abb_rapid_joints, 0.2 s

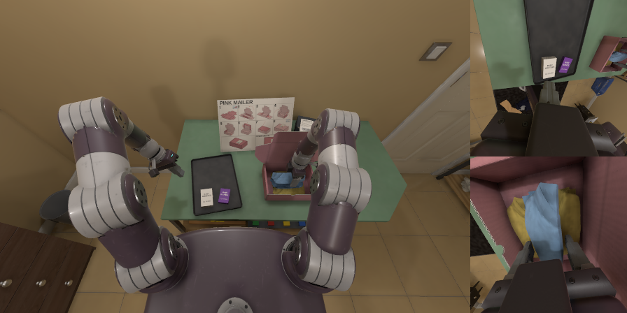R joints 14 51 22 88 -2 23 -102, 446 -287 809, -6 0 -100, 100 0 -6, 64. L joints 22 28 31 93 32 48 -49, 403 236 935, -8 -45 -89, 0 -89 45, 0. Torso joints 738. Base. Head 0 54. Camera 16 0 1604, 58 0 -81, 0 -100 0
T_ROB_R: MoveAbsJ [13.8,50.5,22.2,87.7,-2.2,22.6,-101.7], vmax, fine, tool0;
T_ROB_R: g_MoveTo 64.5;
T_ROB_L: MoveAbsJ [22.4,27.8,30.5,93.1,31.5,48.4,-48.6], vmax, fine, tool0;
T_ROB_L: g_MoveTo 0.0;
Set_torso [737.8];
Set_base [0.0,0.0,0.0];
Set_head [0.0,54.4];

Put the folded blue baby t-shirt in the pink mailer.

T_ROB_R: MoveAbsJ [13.9,50.2,22.3,88.2,-2.8,23.4,-101.3], vmax, fine, tool0;
T_ROB_R: g_MoveTo 94.0;
